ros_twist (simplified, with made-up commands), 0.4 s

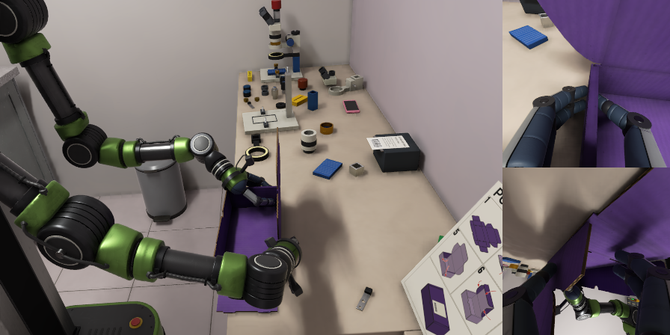R 646 -123 798, -24 71 -67, -85 -49 -21, 83, tips 0 -52 145, 12 49 146, -12 47 147. L 668 118 792, 80 -2 -60, -4 -100 -2, 4, tips 0 16 144, 12 -5 145, -12 -5 145. Base. Camera 648 -809 1482, -2 85 -53, 100 -2 -8

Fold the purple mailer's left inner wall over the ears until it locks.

right_twist: {linear: {x: -0.040, y: 0.006, z: 0.006}, angular: {x: -0.01, y: 0.00, z: 0.13}}
right_gripper: {position: 0.086}
right_thumb: {thumb_x: 0.000, thumb_y: -0.008, thumb_z: -0.002}
right_index: {index_x: 0.000, index_y: 0.002, index_z: 0.000}
right_middle: {middle_x: 0.000, middle_y: 0.009, middle_z: 0.000}
left_twist: {linear: {x: -0.075, y: 0.007, z: 0.003}, angular: {x: 0.00, y: 0.00, z: 0.14}}
left_gripper: {position: 0.000}
left_thumb: {thumb_x: 0.000, thumb_y: 0.000, thumb_z: 0.000}
left_index: {index_x: 0.000, index_y: 0.000, index_z: 0.000}
left_middle: {middle_x: 0.000, middle_y: 0.000, middle_z: 0.000}
cmd_vel: {linear: {x: 0.000, y: 0.000}, angular: {z: -0.002}}
